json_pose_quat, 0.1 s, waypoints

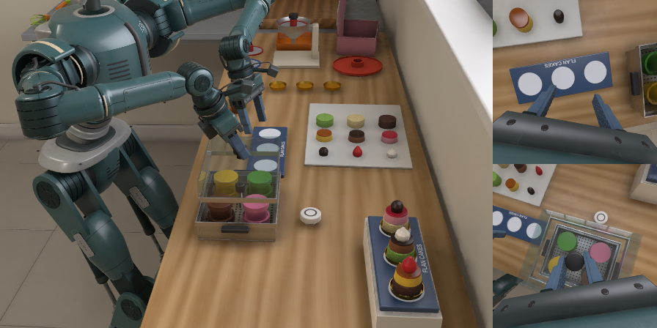R 493 -142 172, 28 34 -90, 77 -64 0, 31. L 410 114 102, 24 -1 -97, -5 -100 0, 69. Base. Camera 1038 -1207 838, -38 77 -51, 90 43 -4
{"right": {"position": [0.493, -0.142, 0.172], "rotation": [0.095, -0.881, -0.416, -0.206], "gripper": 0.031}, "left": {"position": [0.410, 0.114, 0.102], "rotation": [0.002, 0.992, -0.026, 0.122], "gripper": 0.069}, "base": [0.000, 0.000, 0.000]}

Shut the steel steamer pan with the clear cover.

{"right": {"position": [0.490, -0.147, 0.153], "rotation": [0.094, -0.882, -0.413, -0.207], "gripper": 0.000}, "left": {"position": [0.410, 0.113, 0.102], "rotation": [0.001, 0.993, -0.025, 0.119]}, "base": [0.000, 0.001, -0.001]}
